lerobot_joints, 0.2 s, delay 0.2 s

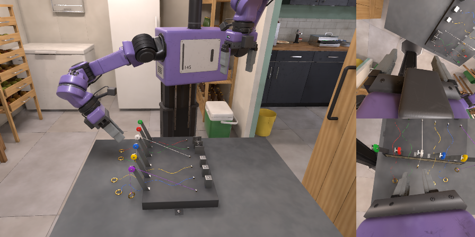R joints 144 117 41 109 -41 -106 127, 389 -421 973, 17 57 -81, 99 -6 16, 35. L joints 155 5 49 94 3 -88 77, 424 -4 1181, 0 0 -100, 0 -100 0, 94. Torso joints 787. Base. Camera 1078 -482 1376, -83 33 -45, 36 93 2
{"right_j1.pos": 144.4, "right_j2.pos": 116.8, "right_j3.pos": 41.4, "right_j4.pos": 108.9, "right_j5.pos": -41.4, "right_j6.pos": -106.4, "right_j7.pos": 126.9, "right_grip.pos": 37, "left_j1.pos": 154.9, "left_j2.pos": 4.6, "left_j3.pos": 48.8, "left_j4.pos": 93.5, "left_j5.pos": 3.1, "left_j6.pos": -87.7, "left_j7.pos": 77.4, "left_grip.pos": 100, "t1.pos": 786.9, "forward.pos": 0.0, "left.pos": 0.0, "turn_left.pos": 0.0}

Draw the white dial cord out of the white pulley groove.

{"right_j1.pos": 150.1, "right_j2.pos": 118.7, "right_j3.pos": 24.8, "right_j4.pos": 103.4, "right_j5.pos": -46.9, "right_j6.pos": -91.4, "right_j7.pos": 129.0, "right_grip.pos": 37, "left_j1.pos": 154.8, "left_j2.pos": 4.6, "left_j3.pos": 48.7, "left_j4.pos": 93.6, "left_j5.pos": 3.0, "left_j6.pos": -87.5, "left_j7.pos": 77.3, "left_grip.pos": 100, "t1.pos": 787.6, "forward.pos": 0.1, "left.pos": 0.0, "turn_left.pos": 0.0}
